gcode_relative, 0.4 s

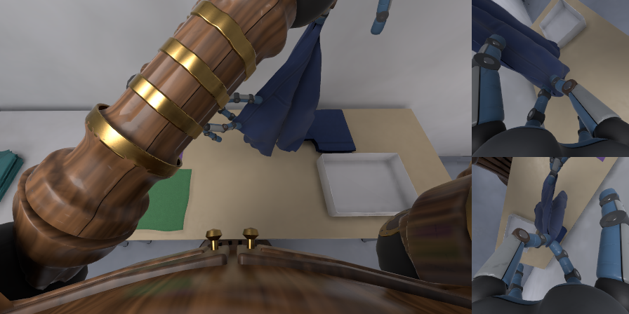R 552 -200 1488, 1 4 -100, 94 -35 -1, 0, tips 0 -11 173, 122 0 175, 1 9 172, -116 0 177. L 502 -15 1195, 6 -82 -56, -100 -7 -1, 0, tips 0 11 183, 116 0 177, 0 -8 183, -116 0 177. Base. Camera 102 -4 1704, 47 -1 -89, -3 -100 0

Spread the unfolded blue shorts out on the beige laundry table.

T1 G91 G1 X-5.9 Y-22.4 Z-8.4 A1.1 B-0.3 C3.2 S0.0
T2 G91 G1 X0.2 Y25.6 Z27.9 A6.5 B0.4 C-0.8 S0.0
